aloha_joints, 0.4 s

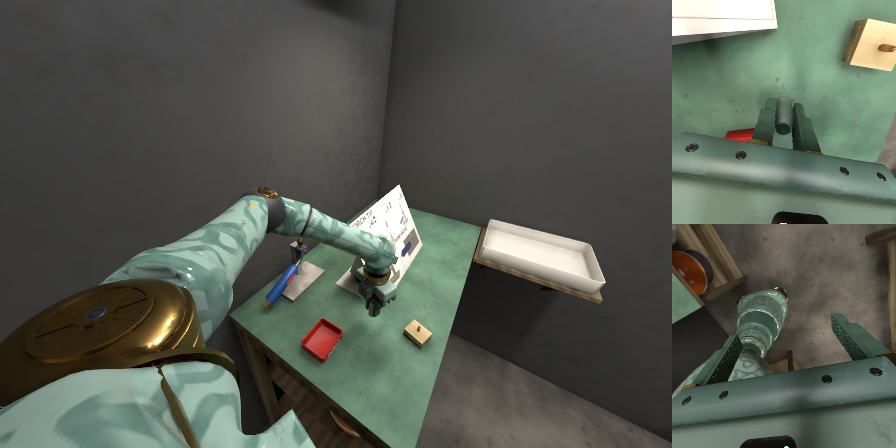R joints 144 63 -121 131 150 -107 96, 314 -266 1236, 0 0 -100, 0 -100 0, 110. L joints 86 51 -112 87 107 -73 51, 473 328 944, 0 -1 -100, -13 -99 1, 20. Torso joints 442. Base. Head 48 31. Camera 95 66 1503, 57 63 -52, 74 -67 0
[1.499, 0.887, -1.947, 1.525, 1.873, -1.282, 0.892, 0.18, 2.517, 1.094, -2.118, 2.290, 2.622, -1.861, 1.669, 1.00, 0.442, 0.000, 0.000, 0.000, 0.838, 0.548]

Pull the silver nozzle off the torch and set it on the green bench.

[1.443, 0.855, -1.941, 1.483, 1.827, -1.227, 0.857, 0.00, 2.517, 1.095, -2.118, 2.289, 2.622, -1.861, 1.669, 1.00, 0.443, 0.000, 0.000, 0.000, 0.837, 0.548]
